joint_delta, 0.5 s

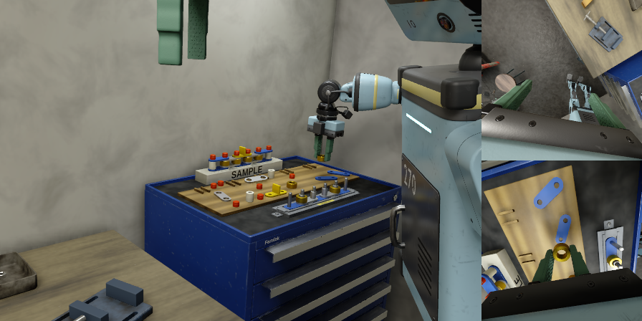R joints 88 112 -84 102 -88 86 -58, 210 -657 1051, 1 -2 -100, -75 66 -2, 31. L joints -19 146 40 67 136 -106 16, 440 361 1399, 0 0 -100, 0 -100 0, 110. Torso joints 515. Base. Camera 331 850 1418, 9 -96 -26, -99 -11 6

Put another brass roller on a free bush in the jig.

R502505503779492501774491 L497500500500500501500500 T501 B500500500
